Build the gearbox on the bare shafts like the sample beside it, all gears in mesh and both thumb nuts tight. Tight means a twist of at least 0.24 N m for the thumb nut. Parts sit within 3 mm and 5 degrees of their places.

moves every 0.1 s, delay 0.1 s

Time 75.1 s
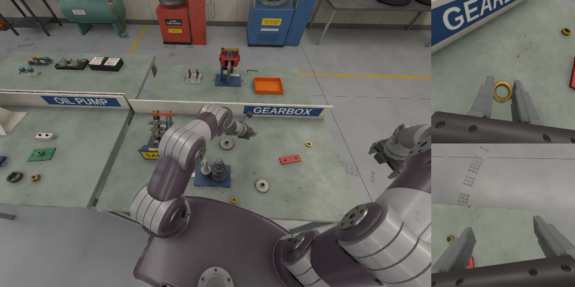C556 R662642320544589509520500402094e592552276 L554688395563567540553501415030e498594336

L459466464499507500500
L459467462499507500500
L459466462500506500500
L459467461500506500500
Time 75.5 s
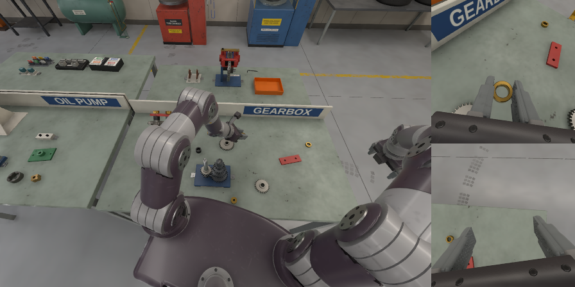C556 R662643320544589509520500402094e592553276 L537675380566567534546500411030e487576331

L459468461499507500500
L459469460499507499500
L458471460499506499500
L456475459499506500500
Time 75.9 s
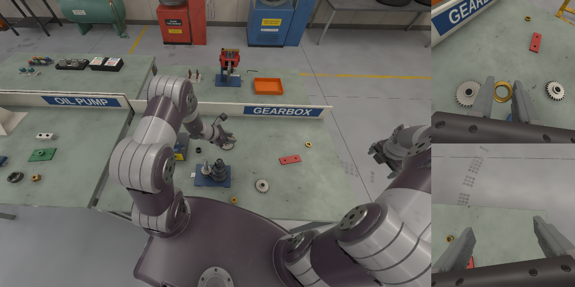C556 R662643321544589509520500402094e592553277 L520662365569566529539500408030e475560322

L454480459
L453486459
L456493462
L462500468
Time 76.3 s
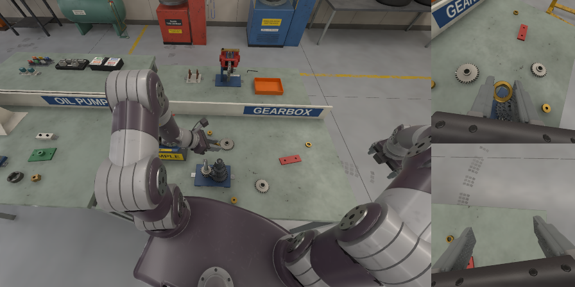C556 R662643321544589509520500402094e592553277 L502654348570566526534500406030e463550311

L475509479499501500500
L487515489
L495512496
hold
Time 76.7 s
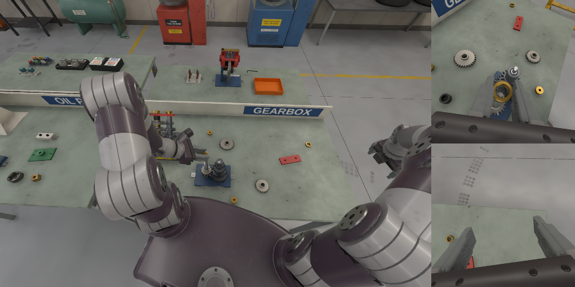C556 R662643321544589509520500402094e593553277 L491657339571566525533499406030e455552310

hold
hold
L500500499
L501502500
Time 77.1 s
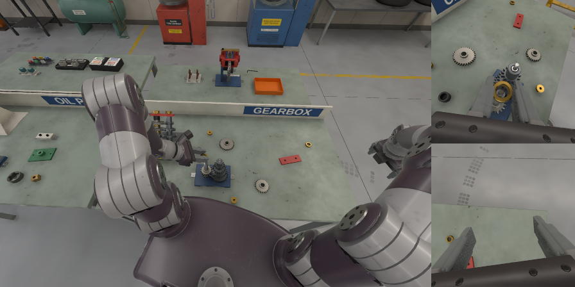C556 R662643321544589509520500402094e592553277 L491658339570567524533499406030e454552310

L502503500501500500500
L502504499
L501504498
L500504498
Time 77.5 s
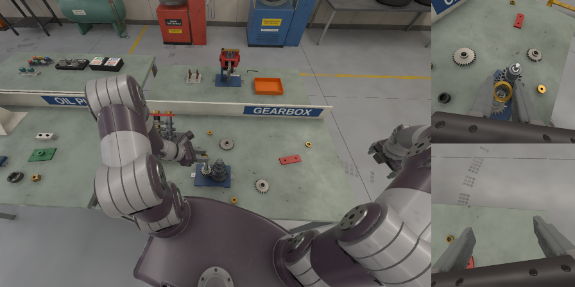C556 R662643321544589509520500402094e592553277 L492659339570567525533500406030e454554311

L499504499
L499505499
L500505499
L500505499
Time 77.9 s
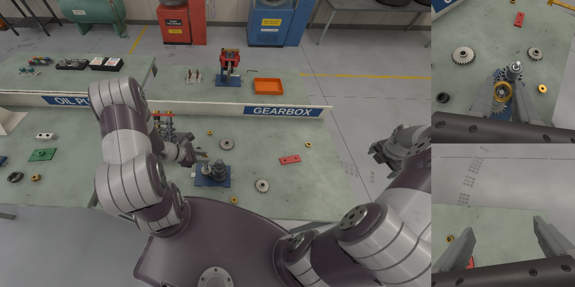C556 R662643321544589509520500402094e592553277 L492662339570567525533500406030e454556313

L499504499
L499504499
L499504499
L500505499
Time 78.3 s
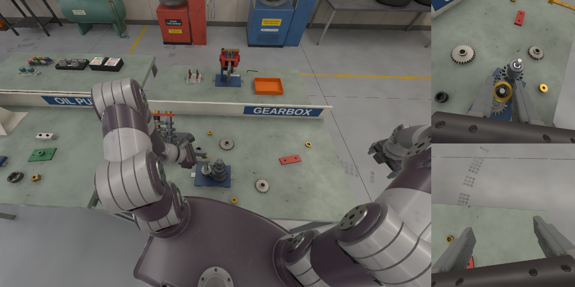C556 R662643321544589509520500402094e592553277 L492664339570567525533500406030e454558314

L499505499
L499504499
L500503499
L500501499
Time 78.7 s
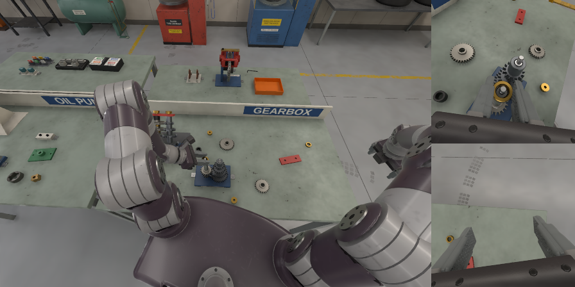C556 R662643321544589509520500402094e592553277 L492666339570567525533500406030e453560315

hold
hold
L500509499
L500519499
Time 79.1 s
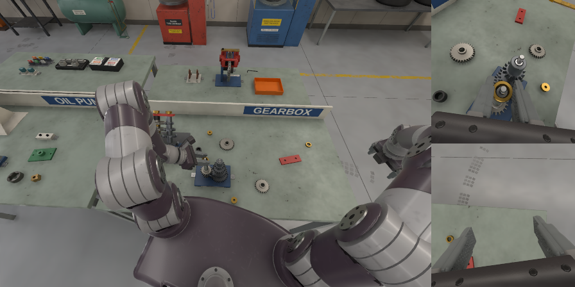C556 R662643321544589509520500402094e592553277 L492667339570567525533500406030e453560315

L500530499
L500537499
L500536499500500500500
L500530499
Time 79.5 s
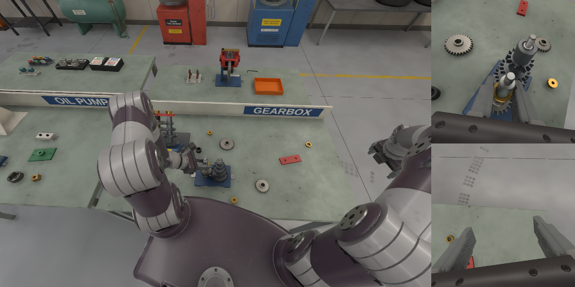C556 R662643321544589509520500402094e593553277 L492680339571566524533500406030e452571321

L500521499
L500512499
L500505499
hold
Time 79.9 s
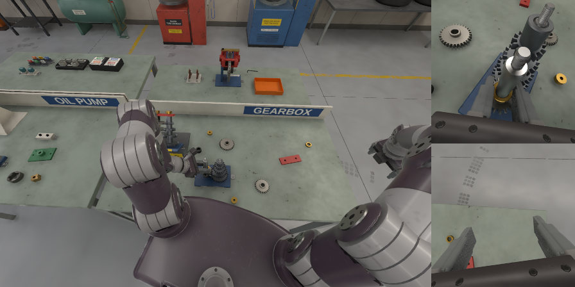C556 R662643321544589509520500402094e593553277 L492688339570567525533500406030e451581324

hold
hold
L499499500500500500500
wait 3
L500500499500500500514
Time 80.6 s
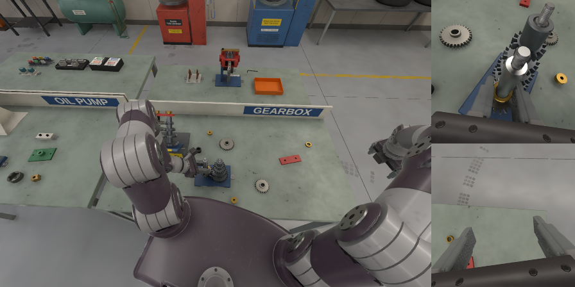C556 R662643321544589509520500402094e592553277 L492688339570567525533500406030e450581324

hold
hold
hold
L499498499
L493493496
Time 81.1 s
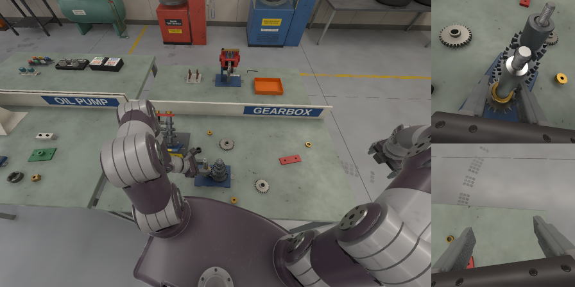C556 R662643321544589509520500402094e592553277 L492688339570567525533500406044e450581324

L485485494
L479470493
L479456493
L493446498
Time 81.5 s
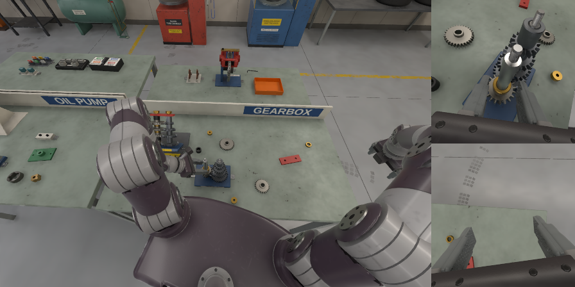C556 R662643321544589509520500402094e592553276 L487682337570567525533500406044e446575321

L511444503
L532451505499501500500
L547462503499501499512
L556478500500501499500
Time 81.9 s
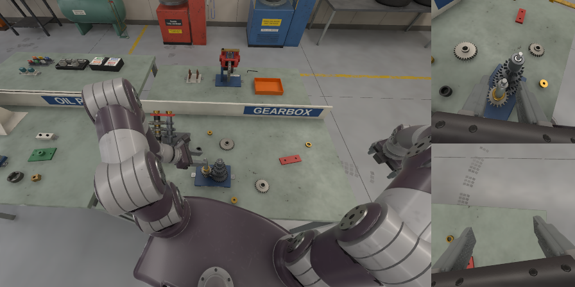C556 R662643321544589509520500402094e593553277 L490661338570567525534500406044e453554311

L560493496500501500500
L559508491499502504500e544503501
L557519488497503508500e546507504
L554527486496504510500e548513504
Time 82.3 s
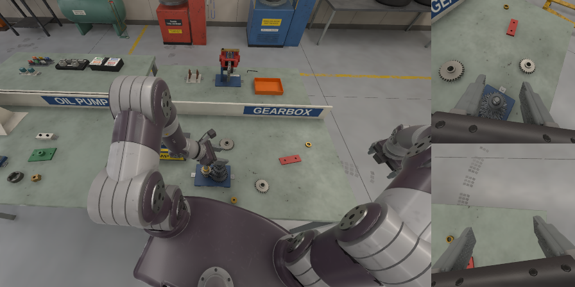C556 R662643321544589509520500402094e592554277 L513657337568570523532500405056e471551307

Re499501499 L551532484497505510500e546519499
L548534482497505511500
L546537481497504511500
L545539481497504511500
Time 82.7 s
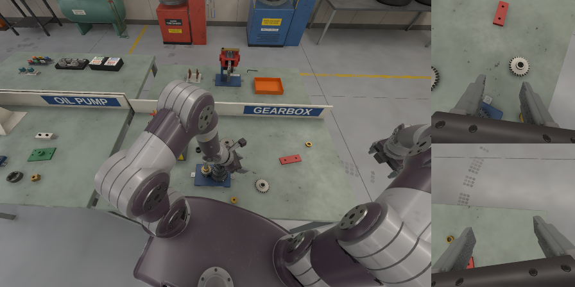C556 R662642321544589509520500402094e592553277 L534669332557580515526500403056e490556308

L543540482498504511500
L539539484498503508500
L532536486499502504500
L520530491
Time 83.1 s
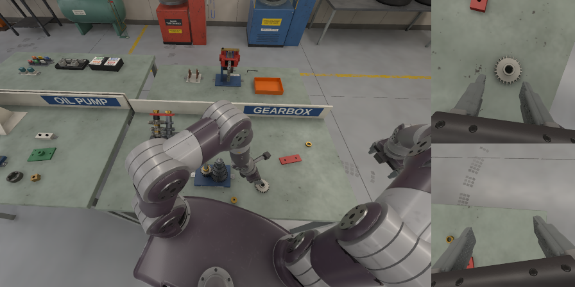C556 R662642321544589509520500402094e592553277 L552685325545589509521499402056e509569307

L508524495
L502515498
hold
hold
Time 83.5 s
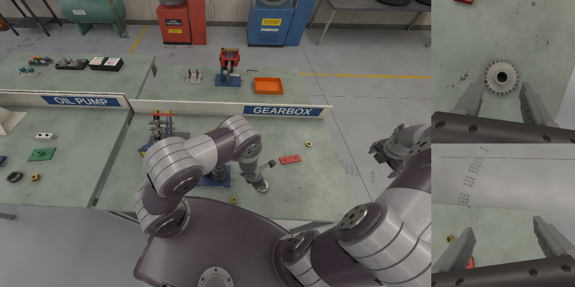C556 R662642321544589509520500402094e592552277 L558696323544589509520499402056e514579306

L499499499
L499500499500500500488
L503505500
L509511501
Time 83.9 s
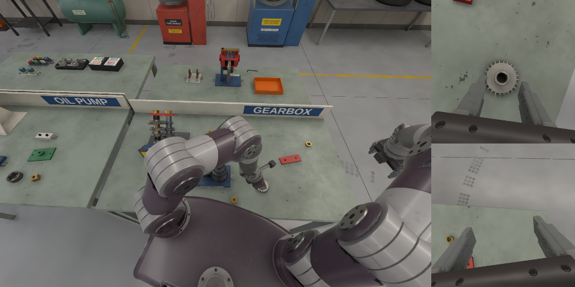C556 R662642321544589509520500402094e592553277 L558696323544589509520499402044e515579306

L512518502501500499500
L512523502
L507520501
L503511500
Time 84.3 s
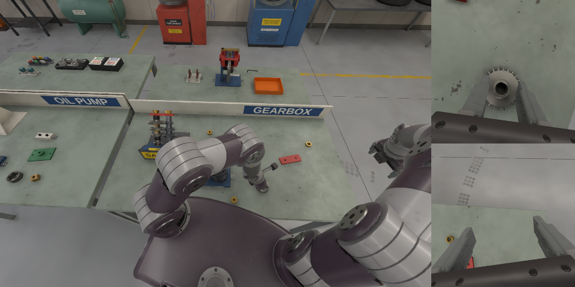C556 R662642321544589509520500402094e592553277 L563705324545589509520500402044e518587307

L499504500
hold
L498500499
L499500499
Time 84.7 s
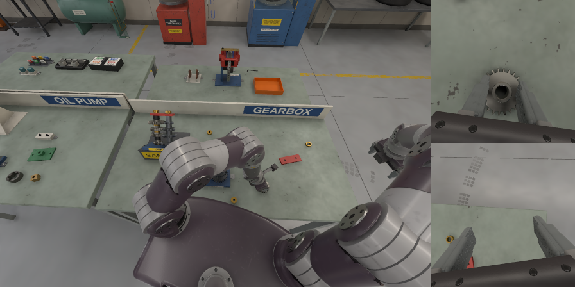C556 R662642321544589509520500402094e592553277 L564707324545589509520500402044e519590307

L499500499500500500460
L499500499500500500460
L499500499500500500460
L499500499500500500490
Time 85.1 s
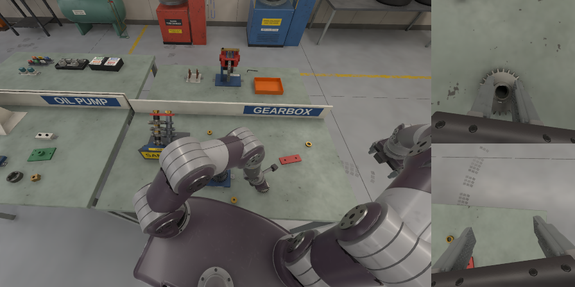C556 R662642321544589509520500402094e592553277 L564707324545589510520500402030e519590307

L499499499500500500490
L499490499500500500490
L498478499
L489462494
